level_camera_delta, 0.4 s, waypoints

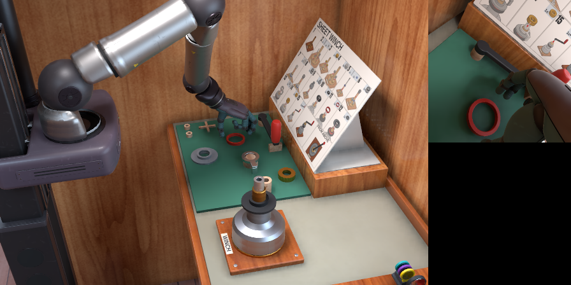R 37 906 1349, 1 100 0, 98 -1 19, 70, tips 15 4 124, 24 89 125, 6 90 125, -10 40 66, -21 39 60. Base. Camera 954, -2 57 82, 100 3 0

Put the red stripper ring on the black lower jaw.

R499524506500500500501t500500500i500500500m500500500r500500500l500500500 B500500500
